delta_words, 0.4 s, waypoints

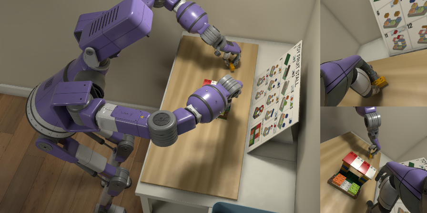R 211 1346 1075, 3 100 -3, 35 1 94, 38, tips 15 10 114, 15 83 115, 6 43 74, -10 41 66. L 256 1451 1379, 0 100 0, -96 0 -29, 10, tips 15 -33 124, 25 -58 125, 6 -58 125, -10 -43 56. Base. Camera 1498, -4 79 62, 100 5 0

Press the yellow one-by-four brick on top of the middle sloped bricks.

R left 8 down 33 near 67 tipaway 0 open 1t500500501i501499500m500500500r500500499 L left 36 up 109 near 90 ccw 27 close 10t504473489i496514494m500514493r500501500
